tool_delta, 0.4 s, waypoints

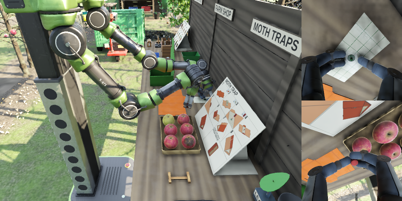R 195 623 918, -13 99 1, -44 -5 -90, 2, tips 0 -10 129, 12 4 130, -12 14 131. L 356 731 1151, 3 100 -3, 52 -4 -85, 26, tips 0 22 129, 12 -21 130, -12 -21 130. Base. Camera 732, -2 53 85, 100 3 0

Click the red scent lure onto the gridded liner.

R500499499500500500498t500502499i500501501m500492495 L499499502500500500490t500495500i500506500m500506500 B500500500
